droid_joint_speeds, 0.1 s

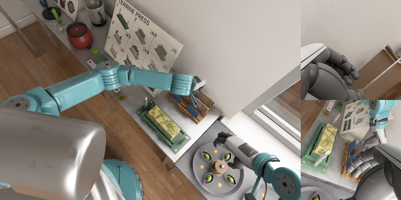R joints 90 64 -57 108 107 -79 -25, 481 -244 203, 0 0 -100, 35 94 0, 55, tips 15 12 124, 24 81 125, 6 82 125. L joints 84 5 -66 79 29 -88 61, 638 -7 111, 8 1 -100, -100 0 -8, 18, tips 15 -30 124, 24 -63 125, 7 -63 125. Torso joints 215. Base. Camera 233 -136 788, 31 31 -90, 73 -68 2

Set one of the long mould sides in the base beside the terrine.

[0.00, 0.00, 0.00, 0.00, 0.00, 0.00, 0.00, 0.42, 0.000, 0.000, 0.000, 0.000, 0.000, 0.000, 0.000, 0.000, 0.000, 0.00, 0.00, 0.00, 0.00, 0.00, 0.00, 0.00, 0.84, 0.003, -0.036, -0.004, 0.000, 0.013, -0.002, 0.000, 0.013, -0.002, 0.000, 0.000, 0.000, 0.00]
